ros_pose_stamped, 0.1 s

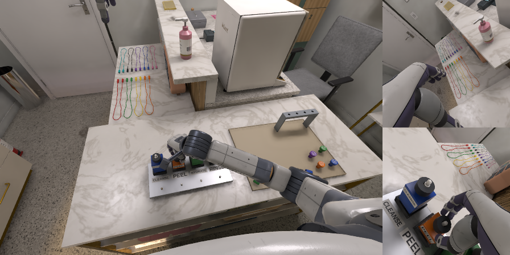R 466 -33 92, 0 -1 -100, 91 41 0, 37, tips 14 20 124, 24 73 126, 6 72 125, -10 41 57, -22 41 52. L 619 79 560, 0 0 -100, -100 0 0, 96, tips 15 12 123, 21 -106 124, 4 -106 125, -13 -107 122, -28 -104 102. Base. Camera 124 -17 688, 62 -13 -77, -20 -98 0
right_pose: {position: {x: 0.4664, y: -0.0329, z: 0.0924}, orientation: {x: 0.543, y: 0.840, z: -0.005, w: 0.003}}
right_gripper: {position: 0.0367}
right_thumb: {thumb_x: 0.0145, thumb_y: 0.0204, thumb_z: 0.1242}
right_index: {index_x: 0.0241, index_y: 0.0726, index_z: 0.1256}
right_middle: {middle_x: 0.0057, middle_y: 0.0715, middle_z: 0.1253}
right_ring: {ring_x: -0.0099, ring_y: 0.0413, ring_z: 0.0569}
right_little: {little_x: -0.0221, little_y: 0.0411, little_z: 0.0516}
left_pose: {position: {x: 0.6193, y: 0.0794, z: 0.5601}, orientation: {x: -0.707, y: 0.707, z: 0.000, w: 0.000}}
left_gripper: {position: 0.0960}
left_thumb: {thumb_x: 0.0151, thumb_y: 0.0120, thumb_z: 0.1231}
left_index: {index_x: 0.0211, index_y: -0.1057, index_z: 0.1242}
left_middle: {middle_x: 0.0040, middle_y: -0.1062, middle_z: 0.1253}
left_ring: {ring_x: -0.0125, ring_y: -0.1069, ring_z: 0.1215}
left_little: {little_x: -0.0281, little_y: -0.1044, little_z: 0.1022}
base: {forward: 0.0000, left: 0.0000, turn_left: 0.000}

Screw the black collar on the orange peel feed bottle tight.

right_pose: {position: {x: 0.4668, y: -0.0314, z: 0.0923}, orientation: {x: 0.313, y: 0.950, z: -0.004, w: 0.000}}
right_gripper: {position: 0.0371}
right_thumb: {thumb_x: 0.0144, thumb_y: 0.0204, thumb_z: 0.1242}
right_index: {index_x: 0.0241, index_y: 0.0737, index_z: 0.1256}
right_middle: {middle_x: 0.0057, middle_y: 0.0724, middle_z: 0.1253}
right_ring: {ring_x: -0.0099, ring_y: 0.0403, ring_z: 0.0609}
right_little: {little_x: -0.0216, little_y: 0.0401, little_z: 0.0551}
left_pose: {position: {x: 0.6197, y: 0.0805, z: 0.5598}, orientation: {x: -0.707, y: 0.707, z: 0.000, w: 0.000}}
